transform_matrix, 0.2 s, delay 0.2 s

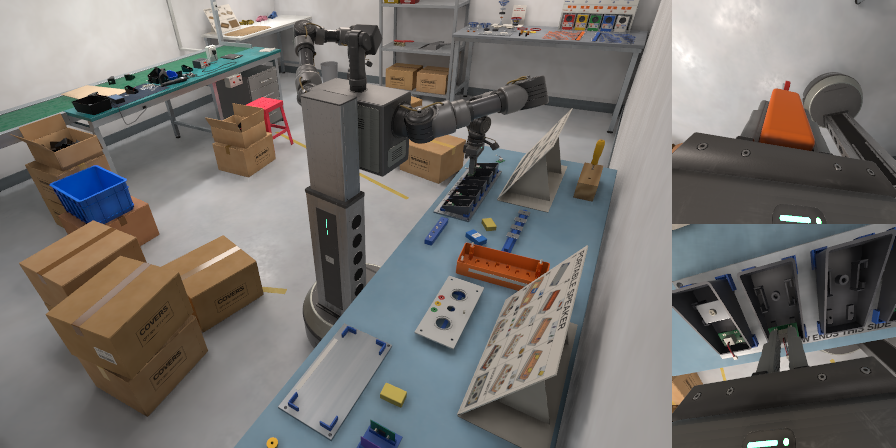R 416 -319 56, 0 0 -100, -99 -13 0, 12. L 501 368 244, 0 0 -100, -45 -89 0, 42. Base. Camera -1150 -957 931, 60 56 -57, 65 -76 -6
right matrix: 0.134 -0.991 0.003 0.416 -0.991 -0.134 -0.002 -0.319 0.002 -0.003 -1.000 0.056; gripper: 0.012
left matrix: 0.895 -0.447 0.001 0.501 -0.447 -0.895 -0.003 0.368 0.003 0.002 -1.000 0.244; gripper: 0.042
base: 0.000 0.000 0.000

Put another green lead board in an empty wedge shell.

right matrix: 0.133 -0.991 0.004 0.416 -0.991 -0.133 -0.001 -0.320 0.002 -0.004 -1.000 0.039; gripper: 0.000
left matrix: 0.895 -0.447 0.001 0.501 -0.447 -0.895 -0.003 0.367 0.002 0.002 -1.000 0.245; gripper: 0.032
